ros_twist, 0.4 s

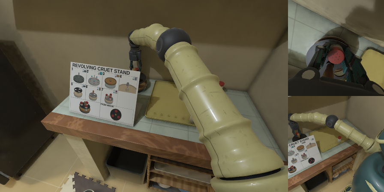R 1024 -62 116, -1 0 -100, -23 -97 0, 47. Base. Camera 135 -11 595, 76 -10 -64, -12 -99 0

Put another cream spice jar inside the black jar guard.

twist: {linear: {x: 0.001, y: 0.002, z: 0.020}, angular: {x: 0.00, y: 0.00, z: 0.00}}
gripper: {position: 0.055}
cmd_vel: {linear: {x: 0.000, y: 0.000}, angular: {z: 0.000}}
